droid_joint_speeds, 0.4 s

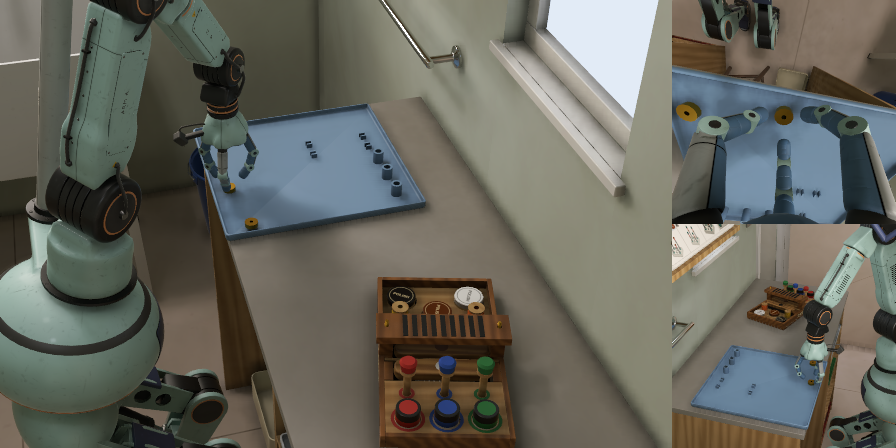R joints -40 1 134 -12 36 -20, 228 204 43, 0 0 -100, 35 94 0, 43, tips 0 -29 147, 26 15 146, -26 15 146. Torso joints 164. Base. Camera -55 -1416 1189, 24 75 -61, 95 -30 0

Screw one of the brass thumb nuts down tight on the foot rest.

[0.00, 0.00, 0.00, 0.00, 0.00, 0.00, 0.74, 0.000, 0.010, 0.000, 0.001, -0.001, 0.000, 0.000, -0.001, 0.000, 0.000, 0.000, 0.000, 0.000]
